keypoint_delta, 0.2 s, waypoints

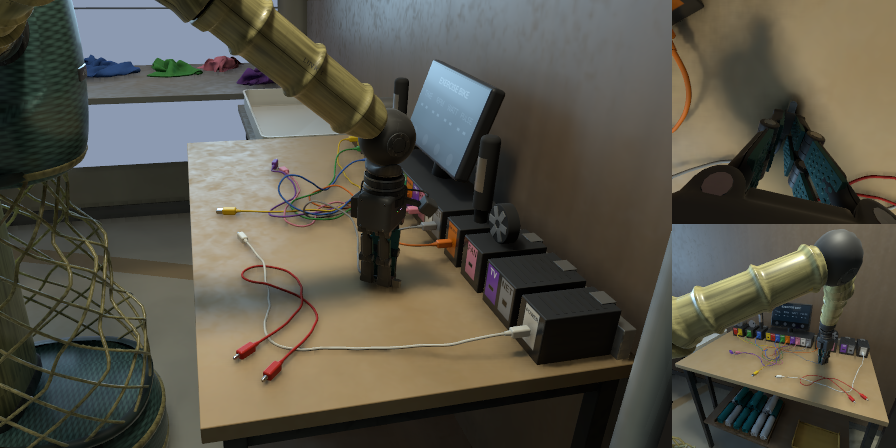R 81 501 877, 0 100 -1, -45 -1 -89, 12. Base. Camera 523, 1 43 90, 100 -2 0

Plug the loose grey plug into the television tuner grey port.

R500489500496499490505499511 B500500500
